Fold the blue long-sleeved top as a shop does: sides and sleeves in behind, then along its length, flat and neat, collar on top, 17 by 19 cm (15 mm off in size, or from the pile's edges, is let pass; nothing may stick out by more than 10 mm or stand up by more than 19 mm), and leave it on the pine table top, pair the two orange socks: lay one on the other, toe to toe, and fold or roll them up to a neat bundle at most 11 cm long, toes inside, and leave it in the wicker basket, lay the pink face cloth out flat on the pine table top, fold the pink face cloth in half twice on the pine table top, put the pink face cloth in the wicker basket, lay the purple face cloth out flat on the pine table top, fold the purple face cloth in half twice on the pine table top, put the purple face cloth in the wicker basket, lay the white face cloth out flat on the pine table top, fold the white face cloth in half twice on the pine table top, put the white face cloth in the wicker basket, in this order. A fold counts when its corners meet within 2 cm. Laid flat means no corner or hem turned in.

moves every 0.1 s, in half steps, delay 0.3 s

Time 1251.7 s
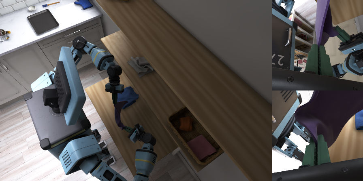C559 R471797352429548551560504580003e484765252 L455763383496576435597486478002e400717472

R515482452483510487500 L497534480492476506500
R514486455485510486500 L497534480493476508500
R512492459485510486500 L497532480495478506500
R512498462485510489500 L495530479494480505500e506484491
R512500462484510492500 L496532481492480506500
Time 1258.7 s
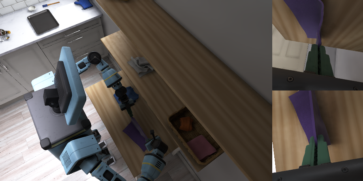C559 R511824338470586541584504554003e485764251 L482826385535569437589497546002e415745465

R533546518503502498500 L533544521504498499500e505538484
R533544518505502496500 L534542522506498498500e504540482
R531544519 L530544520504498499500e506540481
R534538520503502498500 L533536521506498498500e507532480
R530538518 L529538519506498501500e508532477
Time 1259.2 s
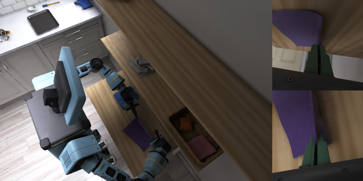C559 R520837344472585544585501553003e488771260 L492838391537571439588494547002e416759462

R529534516503502498500 L527532517504498499500
R520518510 L518516511
L504508505503498500500
R499500498500500500500 L500500503
hold
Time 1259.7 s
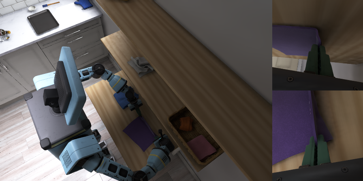C559 R528847348473584547585498552003e490778271 L499847395538572442588492548002e417769456

hold
hold
R515504511499498498500 L510506507500498500500
R533508521498494494500 L519512513501496502500
R539510526497494492500 L521514515501496502500
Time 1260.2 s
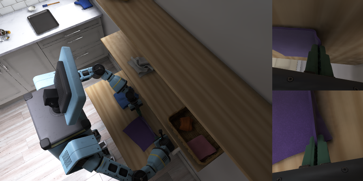C559 R528848349473584547585498552003e490779272 L500848396538573443587492548002e418769456

R535512524497494492500 L518510514501494502500
R531512522497494492500 L515512514501494502500
R527512520497494492500 L515512511501494502500
R526510518495494494500 L515510511501494502500
R526512518495494494500 L514506512501494502500
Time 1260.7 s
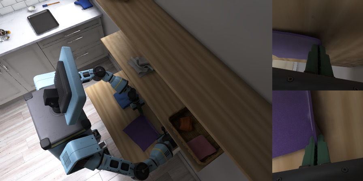C559 R536850354475586544582495557003e493781282 L504851399539574445586493551002e418772453

R523512518496494491500 L511508512501494502500
R519512516494494492500 L510508510501496502500
R513506508 L506504505501498502500
hold
hold
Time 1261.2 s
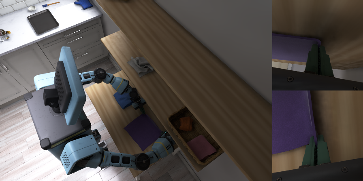C559 R543854359478589539578493562003e495781295 L508853402540575447583494555002e420775449

hold
R500500500
hold
R501500502 L504500505
R501500502502500499510 L509500509500500500510
R502500503502500499506 L511502509500500500507
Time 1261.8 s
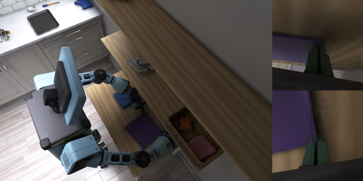C559 R544854360478590538578493562003e495781299 L508853403540575448583494556002e420775448

R505500504500500500511 L510500507500498500508
R506498505 L508498504
R506498505500500500508 L508498507500500500513
R506500508 L506500505
R507498510500500500508 L506500505500500500508
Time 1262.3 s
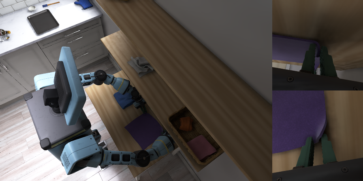C559 R545854361478590538578492562016e495781300 L511853405541575448583494556016e421776446

R508498507 L505498504
R508498504 L504498505
R505496504502498503500 L504494502
R504490502508498507500 L504490502
R502484503509500509500 L505484504
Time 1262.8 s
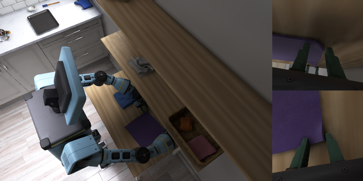C559 R546854363478590538578492562032e495780304 L512853406540575448583494556032e421777444

R502480503509500509500 L502480503
R502478503509498509500 L502476503
R501478502509498509500 L502476503
R500486500 L500486500
R500496500501500502500 L500496500
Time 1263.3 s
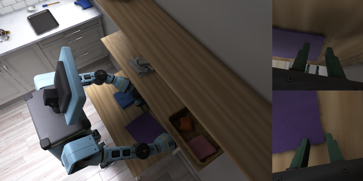C559 R547850363472585544578493562032e495778310 L513849407540575448583494556032e422775446

hold
hold
R501508504493502498500 L506508498506498505500
R501518509485502493500 L511518495511494512500
R501522509482500493500 L511520492512492513500
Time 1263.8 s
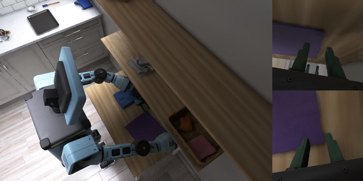C559 R548847363469583546578494563032e496776315 L513847407540575448583494556032e422773447

R501520509482500493500 L508520497512492516500
R500518507482502493500 L506518501512492516500
R500518503482502493500 L503518498512494513500
R500518500484500492500 L503516498509496509500
R501516502489500491500 L502516499506498505500
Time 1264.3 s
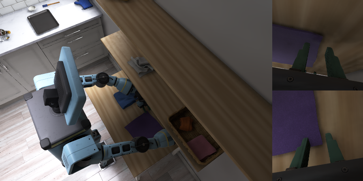C559 R548852366474590535578498562032e495776319 L515851406534584457580499560032e427772438

R500516500490500493500 L500516500
R500514500490500493500 L500512500504500502500
L500506500
R499506498499500498500
hold
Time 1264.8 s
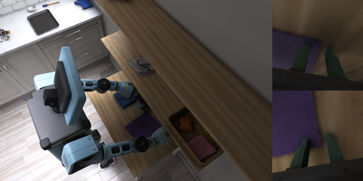C559 R548856366481595523578500562032e494777320 L516856406529588463578500562032e429775426

hold
R499504498500500500495 L499504498500500500495
R498504497500500500491 L496504498500500500491
R498504497 L496504498
R498506497500500500496 L498504501502500499496
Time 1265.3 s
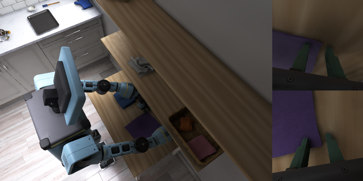C559 R548856366483596522579500562031e494778319 L516856406529589464578500562032e430775424

R496504495 L497504500
R495504496500500500495e504496485 L497504500500502500495
R495506496e503496488 L496504498
R498506497501500502495 L495504496500500500495
R496504495
